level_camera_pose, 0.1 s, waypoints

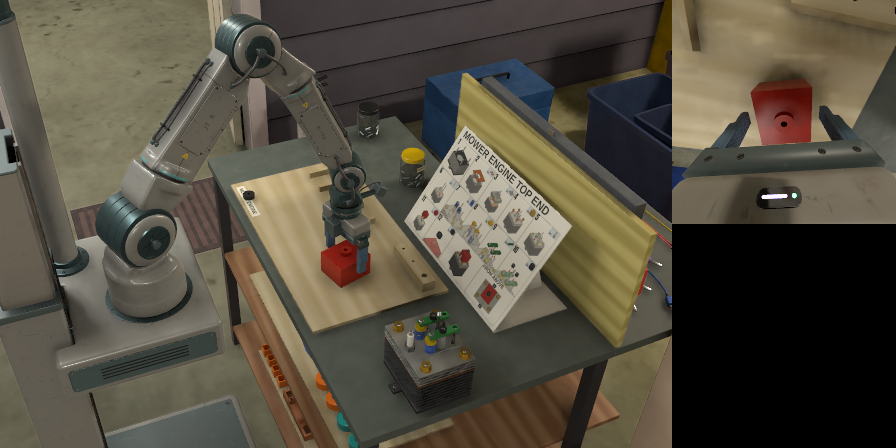R 22 1151 1339, 0 100 0, 61 0 -79, 100. Base. Camera 1926, 0 62 78, 100 0 0
R505788585500600500561500421100 B500500500

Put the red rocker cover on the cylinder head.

hold
